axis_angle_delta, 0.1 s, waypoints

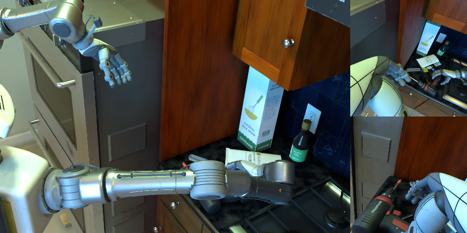R 437 -677 93, -8 43 -90, 79 57 21, 69, tips 12 8 134, 25 94 136, 6 94 136, -11 95 131. L 328 -301 535, -34 -57 -75, -93 11 34, 78, tips 11 -4 134, 25 -98 136, 7 -98 136, -11 -99 132. Camera -739 -674 1214, 80 15 -58, 22 -97 5

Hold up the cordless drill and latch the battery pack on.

right position: 0.0 0.0 2.6; rotation: 0.49 -0.68 0.54 0.4; gripper: 7.0; thumb: 0.0 0.0 0.0; index: 0.0 0.0 0.0; middle: 0.0 0.0 0.0; ring: 0.0 0.0 0.0
left position: 0.0 0.0 -0.1; gripper: 7.8; thumb: 0.1 -0.1 0.0; index: 0.0 -0.1 0.0; middle: 0.0 0.0 0.0; ring: 0.0 0.0 0.0
